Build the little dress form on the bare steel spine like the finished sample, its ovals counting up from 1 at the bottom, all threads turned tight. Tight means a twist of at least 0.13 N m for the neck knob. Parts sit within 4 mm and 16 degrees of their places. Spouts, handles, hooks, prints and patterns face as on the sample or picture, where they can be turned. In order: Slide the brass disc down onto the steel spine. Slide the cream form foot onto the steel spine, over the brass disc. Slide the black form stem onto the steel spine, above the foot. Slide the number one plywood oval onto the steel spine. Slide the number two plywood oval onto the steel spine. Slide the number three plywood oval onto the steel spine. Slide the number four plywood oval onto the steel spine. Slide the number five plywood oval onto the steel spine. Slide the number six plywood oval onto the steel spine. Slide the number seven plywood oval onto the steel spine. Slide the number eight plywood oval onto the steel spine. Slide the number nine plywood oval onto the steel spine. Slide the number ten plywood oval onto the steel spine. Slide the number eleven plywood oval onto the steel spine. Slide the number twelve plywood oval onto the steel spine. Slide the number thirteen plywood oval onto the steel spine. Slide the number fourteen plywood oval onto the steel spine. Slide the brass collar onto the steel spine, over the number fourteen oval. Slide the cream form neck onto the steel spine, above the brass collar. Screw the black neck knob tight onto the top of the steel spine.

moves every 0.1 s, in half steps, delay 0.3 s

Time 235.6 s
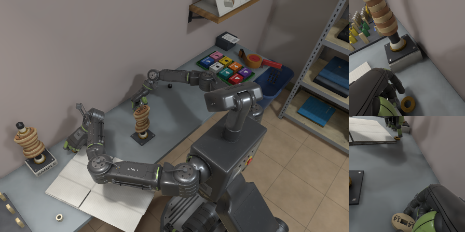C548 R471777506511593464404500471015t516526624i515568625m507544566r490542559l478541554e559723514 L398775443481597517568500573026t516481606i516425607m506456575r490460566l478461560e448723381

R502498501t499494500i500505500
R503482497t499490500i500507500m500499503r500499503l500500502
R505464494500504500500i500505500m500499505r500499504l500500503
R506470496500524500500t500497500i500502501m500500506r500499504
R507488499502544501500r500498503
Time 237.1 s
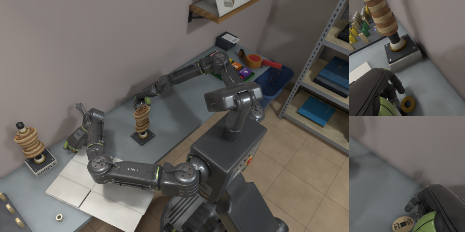C548 R472771505483593467411500546028t515517624i515577626m507543574r490540566l479540559e572698519 L398776443481597517568500573026t516481606i516425607m506456575r490460566l478461560e448723381

R505496494502558501500
R503496493502556501500e465498484
R503498493500552500500t500493500i500507500e459494479
R504500495500542500500t500491500i500509500
R503500497500528500500
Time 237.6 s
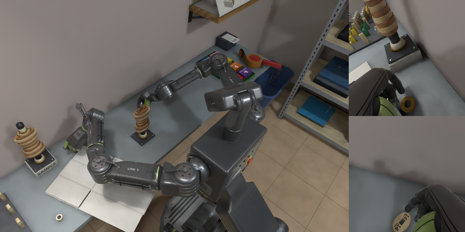C548 R473770504469593480446500584028t515517624i515577626m507543574r490540566l478539559e570700519 L398775443481597517568500573026t516481606i516425607m506456575r490460566l478461560e448723381

R503500499500514500500
R503502499
hold
hold
R493516506500502500500
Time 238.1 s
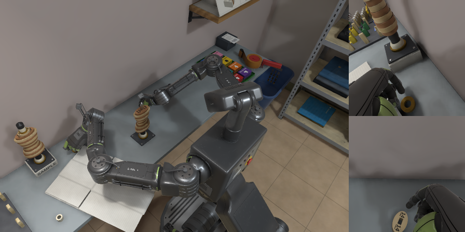C548 R473769504464593490471500596041t515508624i515585626m507543574r490540566l478539559e563699515 L398776443481597517568500573026t516481606i516425607m506456575r490460566l478461560e448724381

R485532513
R489538510497502501500
R498532505t500507500i500495500
R501520503t500512500i500489500
Ri500489500
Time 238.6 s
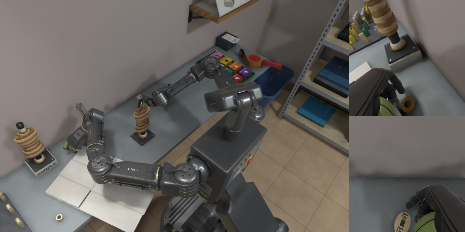C548 R471774505464593490472500596041t515508624i515586626m507543574r490540566l478539559e561702515 L398776443481597517568500573026t516481606i516425607m506456575r490460566l478461560e448724381

R502506496t500501500i500498500
R502506496t500505499i500494499m500500499r500501498l501500499
Rt501509498i501490498m500500497r500500497l501500497
Rt501511498i501488498
Rt501510499i501488499m500500497r500500497
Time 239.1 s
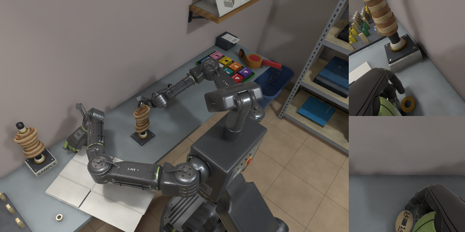C548 R471777506463593490473500596029t515517624i515579626m507543574r490540566l478539559e560705515 L398775443481597517568500573026t516481606i516425607m506456575r490460566l478461560e448724381

Rt500510499m500500497r500500497l501501497
R502500496m500500497
R502482495m500500497r500500497e501482498
R503458493500496500500m500500497r500501497l500500498e507466499
R503438488500478500500
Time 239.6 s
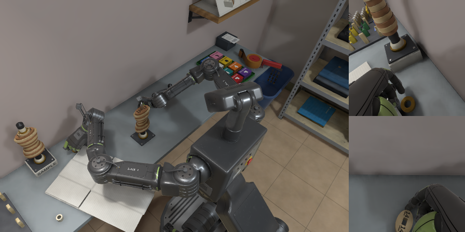C548 R471777506464593490473500596026t516520624i516578626m507544569r490540561l479540555e560705515 L398776443481597517568500573026t516481606i516425607m506456575r490460566l478461560e448724381

R505432485500456500500m500500497r500501497l500500498
R505434480500446500500
R504438477500442500500
R503438475498440499500m500501498r499501499l500501499e541468507
R505438474500440500500e533472504
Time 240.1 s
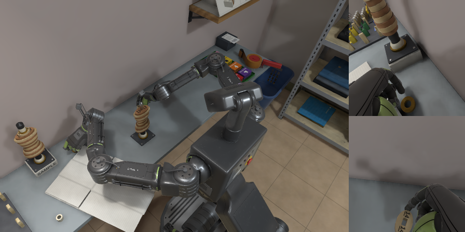C548 R471763503467593482452500588026t515519624i516577626m507544565r490541558l479540552e566697516 L398776443481597517568500573026t516481606i516425607m506456575r490460566l478461560e448723381

R505438474499442502500e526484505
R503438473500442500500r500502499l500501499
R503438475500440500500
R504440471500438500500
R504440471500440500500
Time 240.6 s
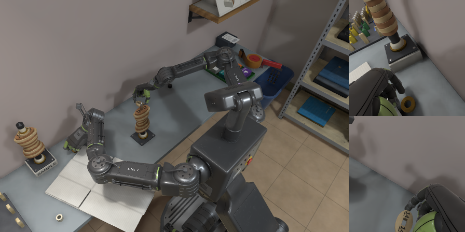C548 R473746495482593467413500550026t515519624i516577626m507545563r490542556l478541551e575690518 L398775443481597518568500573026t516481606i516425607m506456575r490460566l478461560e448723381

R503440469500440500500
R503440469497440501500
R502440470497440501500
R504440471500440500500
R503440469502440501500e436482458
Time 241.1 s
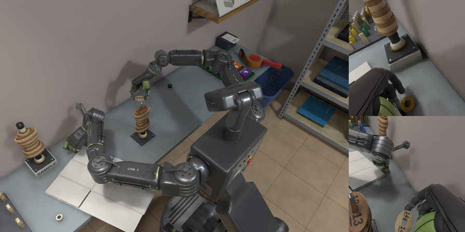C548 R474729487502593463400501496026t515519624i516577626m507545563r490543556l478542550e572695519 L398776443481597517568500573026t516481606i516425607m506456575r490460566l478461560e448723381

R504442467500440500500e430476447
R505448465500444500500
R507464455500454500500
R511478446500466500500
R512498444500482500500
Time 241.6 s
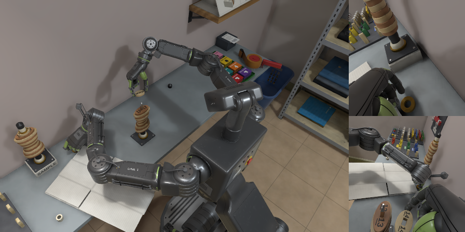C548 R475712479522593469418500443026t515519624i516577626m507545563r490543556l478542550e555693509 L398776443481597517568500573026t516481606i516425607m506456575r490460566l478461560e448723381

R511510450500494500500
R509510471
hold
R503502499
hold
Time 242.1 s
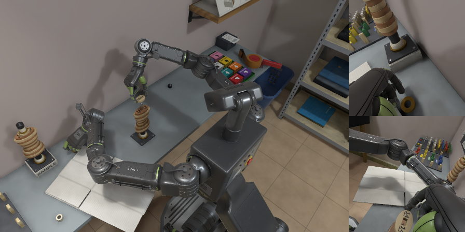C548 R477710466528593475432500426026t515519624i516577626m507545563r490543556l478542550e548691502 L398776443481597517568500573026t516481606i516425607m506456575r490460566l478461560e448723381

R504502502
R505508504t502510498i500489498
R505516504499502502500
R505526504e509508513
R504534502
R503544499
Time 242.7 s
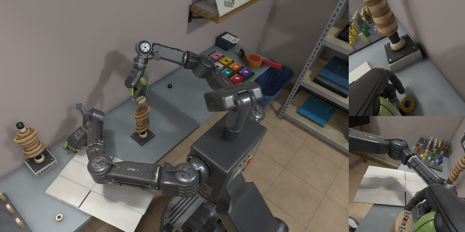C548 R478711466528593474432500427027t516519624i515577625m507545563r490543556l478542550e548692503 L398776443481597517568500573026t516481606i516425607m506456575r490460566l478461560e448723381

R503552499
R503546499t500511499
R503532499
R503516499502500501500
hold
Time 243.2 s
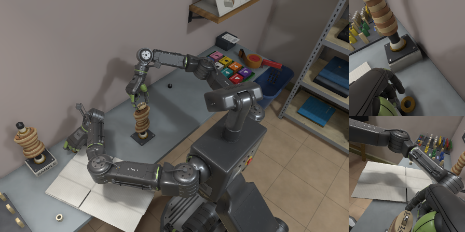C548 R478722466527593474431500427027t516519624i514577625m507545563r490543556l478542550e551697507 L398776443481597517568500573026t516481606i516425607m506456575r490460566l478461560e448723381

hold
R502500501t499511498i502489499
Rt499508499i501492499
Rt500503500i500497500
R502502501t501499500i499501500
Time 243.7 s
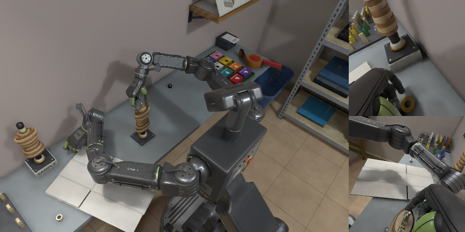C548 R478725466527593475431500427027t516519624i514577625m507545563r490543556l478542550e551700508 L398776443481597517568500573026t516481606i516425607m506456575r490460566l478461560e448723381

Rt501497500i500503500
R499500502t501495500i500505500
R491492509t499490500i500509500m500499505r500498504l500498504
R483482523t499492500i500506500m500498507l500499503
R480476550i500502500m500498508r500498507l501498506
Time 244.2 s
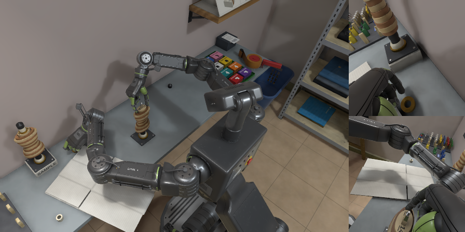C548 R478725467527593475431500427030t516517625i514580625m507545563r490543556l478542550e551700508 L398776443481597517568500573026t516481606i516425607m506456575r490460566l478461560e448723381

R486476570m500500506r500500504l501499503
R499482565m499501504r500500504l500500502
R511490544m499501503r500500502l500500502
R510496522r500500502e503490499
Rm500500501r500500502
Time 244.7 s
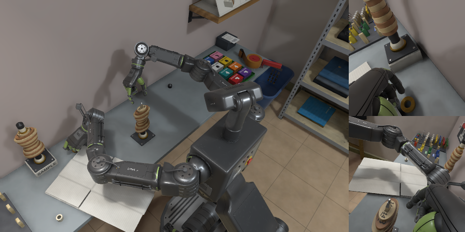C548 R473720479527593474431500427041t515508625i514585626m507543572r490541562l479539556e546698503 L398776443481597517568500573026t516481606i516425607m506456575r490460566l478461560e448723381

Rl501500502
Rr500499501
Rr500499501
L501504498
L498508495
L498512495
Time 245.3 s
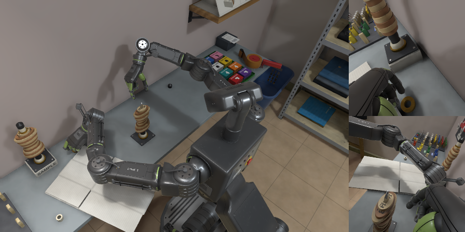C548 R475719483527593475431500427041t515508625i514585626m506543574r490541566l479539559e546696502 L398776443481597517568500573026t516481606i516425607m506456575r490460566l478461560e448724381

L498512495
L498510495
L498508495
L497510497
L497510497
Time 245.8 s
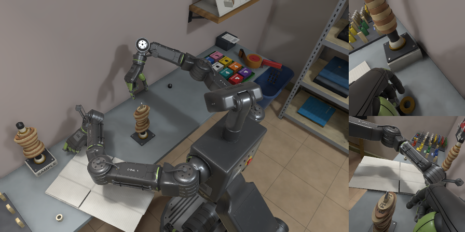C548 R475719483527593475431500427041t515508625i514585626m506543574r490540566l479539559e546696502 L397778443481597517568500573026t516481606i516425607m506456575r490460566l478461560e448725380

L499510497
L500510496
L501512498
L501512498
L502510501
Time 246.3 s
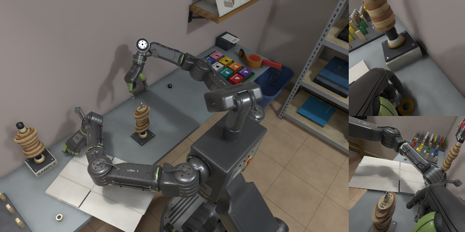C548 R475719483527593475431500427041t515508625i514585626m506543574r490540566l479539559e546696502 L396780442481597517568500573026t516481606i516425607m506456575r490460566l478461560e448726380

L503510499
L503510499
L503500499
hold
L500500500
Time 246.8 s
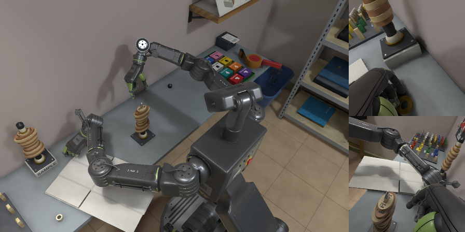C548 R475719483527593475431500427041t515508625i514585626m506543574r490540566l479539559e546696502 L396783441481597518568500573026t516481606i516425607m506456575r490460566l478461560e448727380

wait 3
Lt500497500i500503500
Lt501494500
Lt500497500m500500499r500500499l500500499
Lt500496499i500504499m500500497r500500497l501500497
Lt500496499i501505499
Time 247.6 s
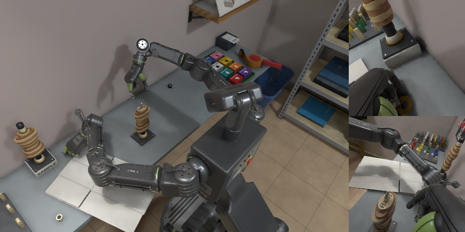C548 R475719483527593475431500427041t515508625i514585626m506543574r490540566l479539559e546696502 L396783441481597517568500573025t516481606i517425607m506456575r490460566l478461560e448727380

Lt501495499i501505499m500500497r500500497l501499497
Lt501496499i501504499m500500497r500500497l501500497
Lt500498500i500502500m500500497r500500497
Lt500499500m500500497r500500497l500500498
Lt500498500i500503500m500500497r500500497l500500498
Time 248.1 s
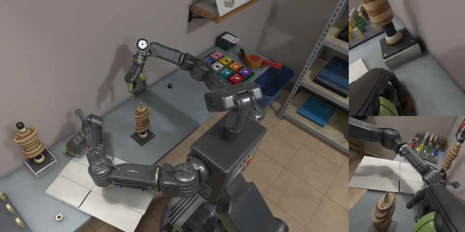C548 R475719483527593475431500427041t515508625i514585626m506543574r490540566l479539559e546696502 L396783441481597517568500573015t517474605i517432606m506456572r490460563l479461557e448727380

Lm500500497r500499498l500499498
Lt500497499i500504499m500500497
Lt500496499m500499498r499499499l500499499
Lm500499498r499499499l500499499
Rt500499500i501502500m500500502
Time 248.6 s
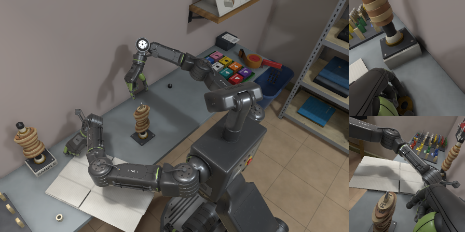C548 R475719483527593475431500427041t515508625i514585626m506543574r490540566l479539559e546696502 L396783441481597518568500573015t517474606i517432607m506456567r490460559l479460553e448727380

Rt500493501i503509501m499503518
Rt500486500i505512500m499519539
Rt500483499i506517499m500552547
Rt500486497m501555533 Li501504499r500499499
Rt500493498i504508498m501541513
Rm501521500
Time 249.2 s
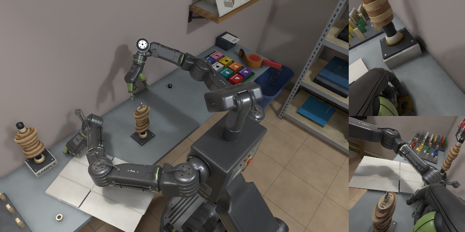C548 R475719483527593475431500427060t515498625i518595626m505551603r490540566l479539559e546696502 L396783441481597518568500573015t517473606i517432607m506455564r490458558l479459552e448727380

Ri502501500
Rt500499500
hold
hold
R511510516502510501500t500511501i500495501m500493500 L504478500
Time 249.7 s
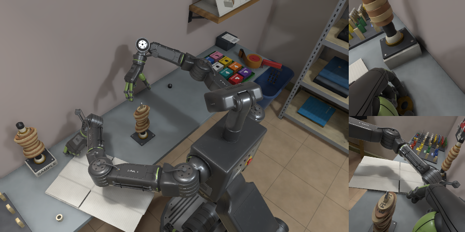C548 R475719483527593475431500427096t515488623i523606624m506606625r490540566l479539559e546696502 L396783441481597517568500573015t517473606i518432607m506455564r490458557l479459552e448727380

R521524536505522502500t500512501i500488501m500487500 L513452501501504503500t500495499i500505499m500500499r500499499l500500499
R536538562509536504500t500514501i500487501m500487500 L539428511501522503500
R545548580511546505500t500512500i500489500m500487500 L566418519500540500500
R551554586511550505500t500513500i500489500m500488500e612516563 L582418523500550500500t501494498i501505498l500499500e491462457
R549556586511552505500t500513500i500489500m500488500e609512549 L587422526500554500500i501505498e495462463
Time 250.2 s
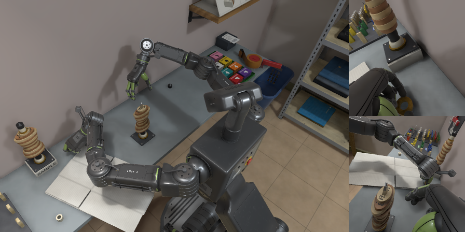C548 R477723489523594474424501435084t515498624i523597626m506597625r490540566l479539559e551697507 L398776442481596518571500571014t517473606i517433608m506455564r490457557l478459552e448725378

R547554585513552506500t500512500i500489500m500488500e602512537 L588426524500554500500t501496499i501504499e493466471
R547556585513552506500t500504500i500490500m500495500e598512526 L588426524501554498500t500503502i499497502m500501511r500503510l501503508
R540544568509540504500t500502500i500495500m500495500 L570440520501544498500
R520520533506518501500t500498500i500499500m500499500 L535470509500522500500i499496502l501502507
R504506506503504499500t500504500i500499500m500497500r500500499 Lm500500502r500500502l500500502
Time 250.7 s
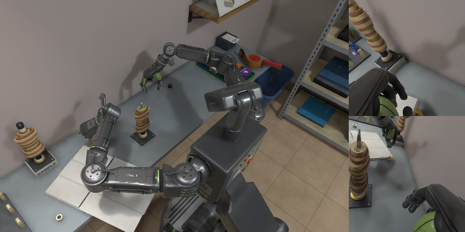C548 R489737513506597478402502479048t515516624i523580626m506579625r490540566l479539559e580702523 L421754449491596525595501530004t518466604i519439606m506455563r490457556l478458551e446716368

Rt500499500m500501500r499500500 Lm500500501l500500501
Rt500504500i500496500m500498500r500500499
Rt500501500i500499500m500499500r500500501
R505504504500504500500 L498506499500504500500t499508500i499492500
R513514521503514499500 L491520500496514500500t499511501i499490500
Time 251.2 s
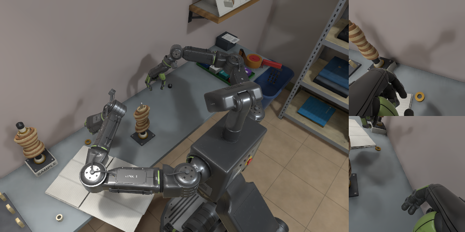C548 R493742519503598480400501492044t515517624i523575626m506576625r490540566l479539559e589703525 L427748451496596526599500515010t517471607i517435608m506457574r490460566l479461559e446713366

R523528541507526499500 L479540502493526501500
R536542567510540498500 L466562507488542503500t499505500
R546554584513550495500 L457578507485552504500
R548558589515554496500e541498501 L457584509486556502500t500500499
R548558589515554496500 L459578508486552502500
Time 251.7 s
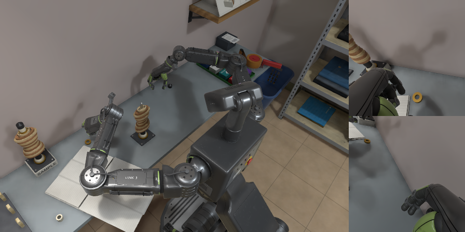C548 R496746526501599483400502507041t515519624i523575626m506575625r490540567l479539559e593703525 L424755451499597523600501500025t517481607i516425608m506456574r490460566l479461560e446714364

R548558589515554496500 L467562505489542504500
R544554583512550497500 L479542504495530502500
R535542564510540498500 L491520500497514501500
R525528542508528497500 L498506499
R511512520
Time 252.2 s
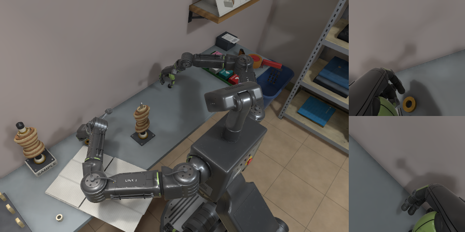C548 R509762552499600496416502555041t515519624i523575626m506575625r490540567l479539559e603705525 L414774453504600509590500456026t517481606i516425608m506456574r490460566l479461560e446721361

R503504503502504501500
hold
R501500498
hold
L496504498
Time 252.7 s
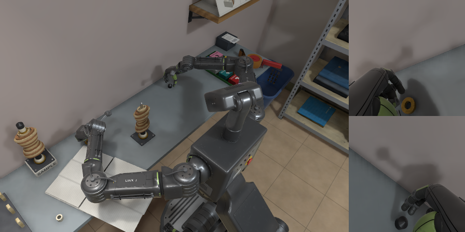C548 R513767560500600500427500569041t515519624i523575626m506575625r490540567l479539559e604707526 L413776453504600508588500453026t517481606i516425608m506456574r490460566l479461560e446722362

L495508498e499496502
L496512498
L496510498
L495510498
L495510498
L495510498
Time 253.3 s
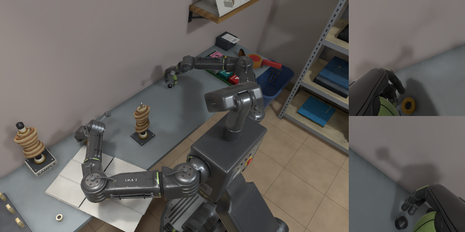C548 R513767560500600500427500568041t515519624i523575626m506575625r490540567l479539559e604707526 L412777453504600508588500453026t517481606i516425608m506456574r490460566l479461560e446722362

L496510498
L498510499
L498512499
L498512499
L498510499
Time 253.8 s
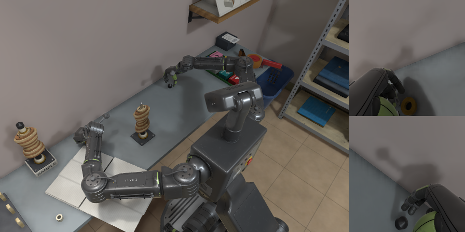C548 R513766560500600500427500568041t515519624i523575626m506575625r490540567l479539559e604707526 L410780453504600508588500453026t517481606i516425608m506456574r490460566l479461560e447723362

L501510498
L503512499
L503512499
L501500498
hold
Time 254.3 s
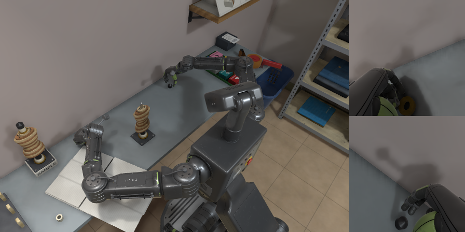C548 R513766560500600500427500568041t515519624i523575626m506575625r490540567l479539559e604707526 L410783453504600508588500453026t517481606i516425608m506456574r490460566l479461560e447724363

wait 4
Lt500498500i500503500
Lt501492500i501506500
Lt500497500i500503499m500500499l500500499
Lt500496499i501504498m500500497r500500497l501500497
Lt500496499i501505498
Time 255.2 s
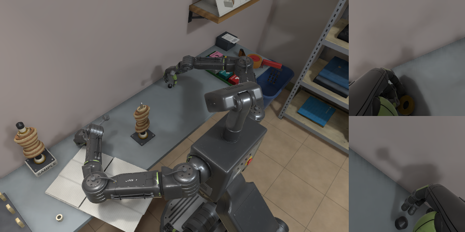C548 R513766560500600500427500568041t515519624i523575626m506575625r490540567l479539559e604707526 L410783453504600508588500453025t517481606i516425608m506456574r490460566l479461560e447725362

Lt500498500i500504501m500500501r500500501l500500501
Lt500498501i500503502
Lt500501500i500500501r500500502
Lt500498499i500502499m500500498r500500498l500499499
Lt501496498i501504497m500500497r500500497l501500497
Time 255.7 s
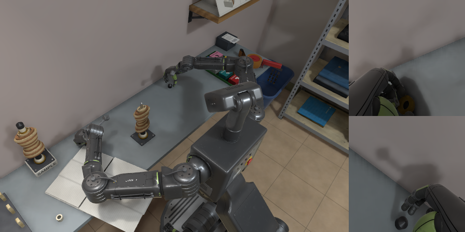C548 R513766560500600500427500568041t515519624i523575626m506575625r490540567l479539559e604707526 L410783453504600508588500453015t517474606i517432607m506456572r490460564l479461557e447725362

Lm500500497r500500497l501499497
Lt501494498i501506498m500500497r500500497l501499497
Lm500500497r500500497
Lm500500497l500500498
Lm500500497r500500497l500500498
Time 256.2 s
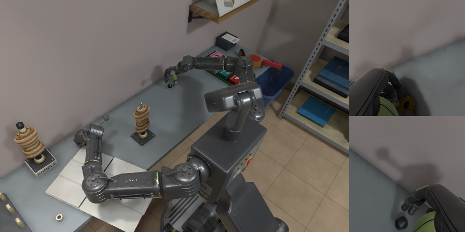C548 R513766560500600500427500568041t515519624i523575626m506575625r490540567l479539559e604707526 L410783453504600508588500453015t517474606i518433607m506456571r490460563l479461557e447725362

hold
Lm500500497r500499497l500499498
hold
L501504498m500500497l500499498
hold
